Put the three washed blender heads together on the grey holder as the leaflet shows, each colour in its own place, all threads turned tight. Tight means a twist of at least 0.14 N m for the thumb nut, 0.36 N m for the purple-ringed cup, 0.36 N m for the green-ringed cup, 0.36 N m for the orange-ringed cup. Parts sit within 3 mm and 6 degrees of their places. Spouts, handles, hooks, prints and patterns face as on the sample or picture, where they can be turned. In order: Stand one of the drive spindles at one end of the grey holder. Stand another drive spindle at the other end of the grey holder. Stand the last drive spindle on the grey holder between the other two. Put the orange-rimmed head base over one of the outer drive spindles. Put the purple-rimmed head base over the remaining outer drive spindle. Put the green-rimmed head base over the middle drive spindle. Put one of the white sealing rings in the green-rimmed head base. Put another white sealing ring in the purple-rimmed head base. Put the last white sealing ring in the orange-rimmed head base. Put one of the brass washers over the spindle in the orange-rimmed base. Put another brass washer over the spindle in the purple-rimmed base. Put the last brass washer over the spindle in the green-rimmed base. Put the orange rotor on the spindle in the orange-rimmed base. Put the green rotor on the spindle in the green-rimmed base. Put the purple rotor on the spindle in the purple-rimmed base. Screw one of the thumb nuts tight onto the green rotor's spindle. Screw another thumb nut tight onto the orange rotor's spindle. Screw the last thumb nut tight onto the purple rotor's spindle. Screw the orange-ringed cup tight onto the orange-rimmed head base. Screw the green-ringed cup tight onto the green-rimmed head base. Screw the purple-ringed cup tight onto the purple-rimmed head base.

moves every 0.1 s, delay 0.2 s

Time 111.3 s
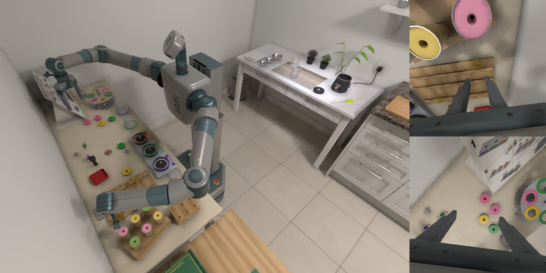C546 R296711525500600500522500598108e329664602 L394745364474591532422500437037e494680364

L501499500500500500500
hold
hold
L502506499495500496500
L504513497489500491500
L506522495481500484500
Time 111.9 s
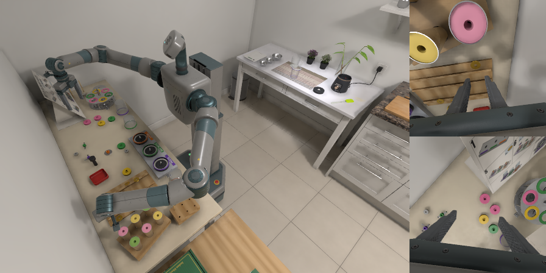C546 R296711525500600500522500598108e329664601 L394745363474591532422500437037e494680364

Re499499497 L507526494475500480500e464486505
L507525494477500482500
L505520494482500487500
L505516496489500492500
L503512498
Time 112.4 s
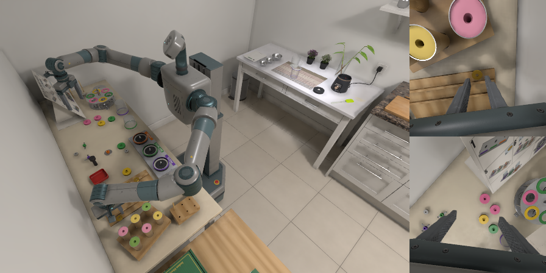C546 R295711525500600500522500598108e329663602 L396755361496600505422500437037e483676366

L502508500
L502504500499500499463
L501501500500500500500
hold
hold
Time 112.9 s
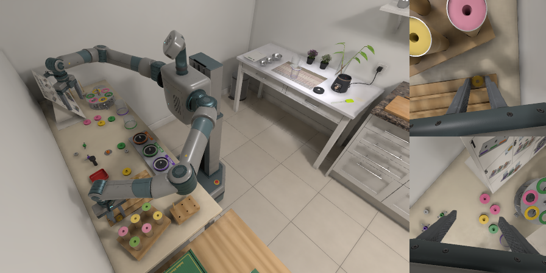C546 R296711525500600500522500598108e329663602 L396758360500600500422500437029e481676366

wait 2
L502491502
L502482507
L501475524
L502473544
L501476565
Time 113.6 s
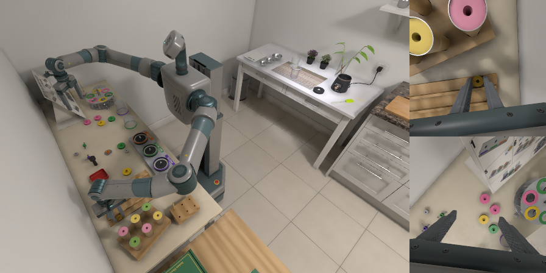C546 R296711525500600500522500598108e329663602 L396755361500600500422500437029e481674366

L501479579e489486503
L502483587
L502484590
L503484592
L503485592
